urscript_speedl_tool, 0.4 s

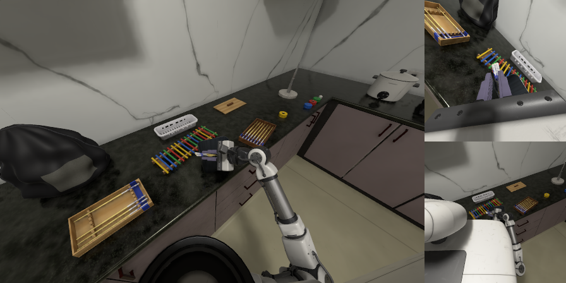R -29 448 397, -83 41 38, 3 -65 76, 14. Base. Head -14 43. Camera 1478, 0 68 73, 100 0 0

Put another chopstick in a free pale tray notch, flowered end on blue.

speedl(in_tool([0.002, 0.000, 0.046, -0.08, 0.00, -0.01]), a=5)
rq_move(255)
set_base([0.000, 0.000, 0.000])
set_head([0.00, 0.00])
